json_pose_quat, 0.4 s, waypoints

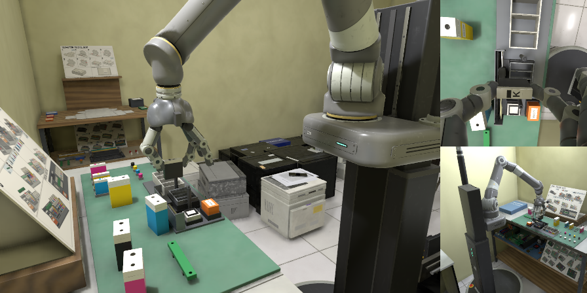R 532 -115 141, 0 -14 -99, -99 -14 2, 43, tips 0 -33 175, 30 99 175, 0 33 178, -30 95 176. Camera 650 628 394, -31 -91 -28, -94 33 -3
{"arm": {"position": [0.532, -0.115, 0.141], "rotation": [0.053, 0.752, -0.655, 0.048], "gripper": 0.043, "thumb": [0.000, -0.033, 0.175], "index": [0.030, 0.099, 0.175], "middle": [0.000, 0.033, 0.178], "ring": [-0.030, 0.095, 0.176]}}

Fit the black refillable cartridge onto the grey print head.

{"arm": {"position": [0.508, -0.082, 0.103], "rotation": [0.055, 0.752, -0.655, 0.043], "gripper": 0.028, "thumb": [0.000, 0.001, 0.161], "middle": [0.000, -0.019, 0.152], "ring": [-0.030, 0.094, 0.176]}}
